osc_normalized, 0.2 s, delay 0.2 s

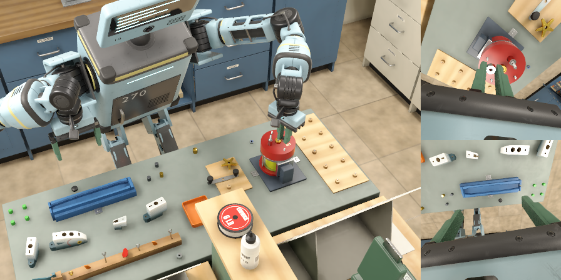R 374 -333 288, 0 -1 -100, -1 -100 1, 110. L 561 271 178, -1 -1 -100, -96 -27 1, 17. Base. Camera 1527 -538 1424, -61 34 -71, 50 86 -2

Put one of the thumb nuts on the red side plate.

[0.000, 0.000, 0.000, 0.000, 0.000, 0.000, -1.00, 0.002, 0.005, -0.012, -0.001, 0.004, 0.028, 0.99, 0.000, 0.000, 0.000]
